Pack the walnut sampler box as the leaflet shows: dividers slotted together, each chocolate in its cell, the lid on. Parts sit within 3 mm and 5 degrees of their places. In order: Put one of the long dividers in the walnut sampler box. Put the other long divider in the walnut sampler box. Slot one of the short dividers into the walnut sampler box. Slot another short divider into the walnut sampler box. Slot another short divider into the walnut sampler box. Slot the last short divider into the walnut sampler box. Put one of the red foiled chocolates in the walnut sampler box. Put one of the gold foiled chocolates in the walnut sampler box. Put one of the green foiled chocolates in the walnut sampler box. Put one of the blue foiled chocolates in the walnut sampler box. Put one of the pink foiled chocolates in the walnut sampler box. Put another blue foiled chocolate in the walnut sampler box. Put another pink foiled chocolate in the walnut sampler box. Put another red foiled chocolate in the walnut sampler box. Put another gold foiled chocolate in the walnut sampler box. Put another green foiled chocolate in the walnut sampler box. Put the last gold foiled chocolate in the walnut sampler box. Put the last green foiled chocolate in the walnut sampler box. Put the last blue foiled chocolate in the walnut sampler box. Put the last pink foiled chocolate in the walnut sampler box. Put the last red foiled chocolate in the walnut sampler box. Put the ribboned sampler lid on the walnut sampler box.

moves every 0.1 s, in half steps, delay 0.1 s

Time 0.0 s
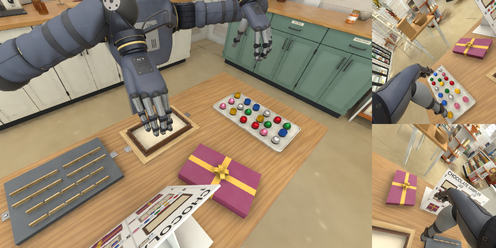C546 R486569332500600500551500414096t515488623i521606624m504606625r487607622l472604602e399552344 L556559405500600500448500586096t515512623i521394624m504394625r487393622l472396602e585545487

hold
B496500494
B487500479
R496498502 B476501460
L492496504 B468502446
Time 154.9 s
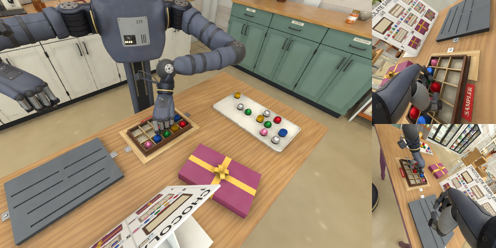C546 R408581344500600500598500481000t517535607i518558608m507543574r490540566l479539560e330559396 L482624369500600500506500600020t517478606i517429608m506457574r491461564l478459558e555574433

L500488500
L502476502t500501500i500498500
L506468504
L512464510
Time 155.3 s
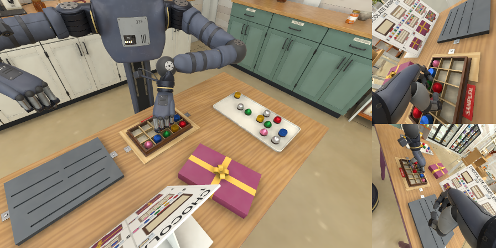C546 R408581344500600500598500481000t517535607i518558608m507543574r490540566l479539560e330559396 L482621370500600500506500600021t517478606i517428608m506456574r490460566l478461560e555573433

L530456522
L552452536
L574468549e559474571
L589488559e567480595
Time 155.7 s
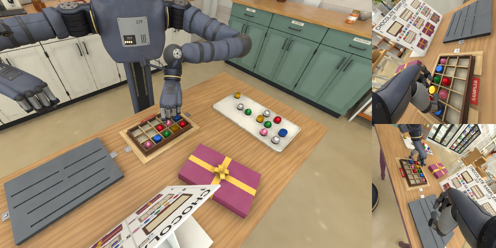C546 R408581344500600500598500481000t517535607i518558608m507543574r490540566l479539560e330559396 L490612375500600500506500600022t517479606i517427608m506456574r490460566l478461560e561569438

L595500563e565484611
L593500563
L593500563
L593500563
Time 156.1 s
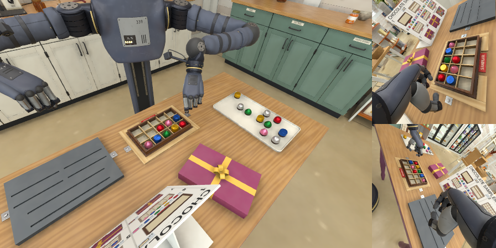C546 R408581344500600500598500481000t517535607i518558608m507543574r490540566l479539560e330559396 L510611388500600500506500600022t517479606i517427608m506456574r490460566l478461560e574565461

L593500563
L593500563
L595502563
L593500563
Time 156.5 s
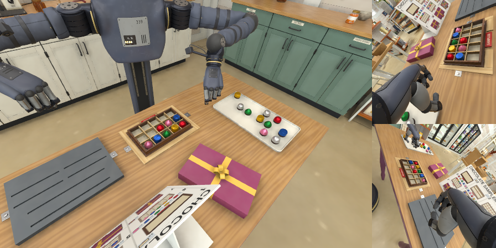C546 R408581344500600500598500481000t517535607i518558608m507543574r490540566l479539560e330559396 L530612402500600500506500600022t517479606i517427608m506456574r490460566l478461560e579561488

L593500563
L595500563
L595500563
L593502561
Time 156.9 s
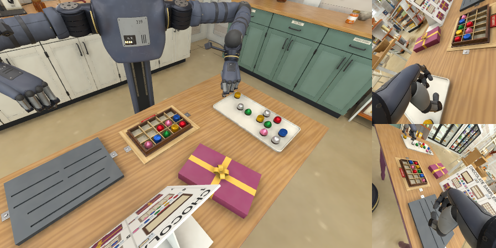C546 R408581344500600500598500481000t517535607i518558608m507543574r490540566l479539560e330559396 L550612415500600500506500600022t517479606i517427608m506456574r490460566l478461560e576556514

L589516559e471488568
L578530553e474494548
L556536538
L532536522
